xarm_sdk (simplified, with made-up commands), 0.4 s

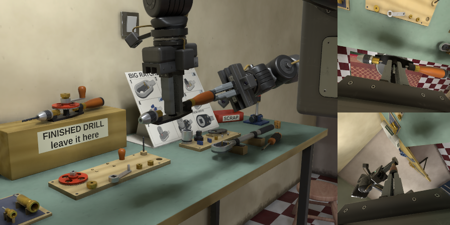R 422 -62 907, -1 100 -7, -45 -6 -89, 5. L 419 97 901, -1 -7 -100, -2 -100 7, 13. Camera -28 627 1033, 64 -74 -20, -76 -65 0
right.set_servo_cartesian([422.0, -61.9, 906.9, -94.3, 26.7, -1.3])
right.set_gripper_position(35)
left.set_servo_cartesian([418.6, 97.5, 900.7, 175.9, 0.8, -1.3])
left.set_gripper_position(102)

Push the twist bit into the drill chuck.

right.set_servo_cartesian([454.7, -71.1, 894.0, -108.7, 25.9, -7.7])
right.set_gripper_position(151)
left.set_servo_cartesian([418.3, 97.6, 902.0, 176.1, 0.7, -1.3])
left.set_gripper_position(48)
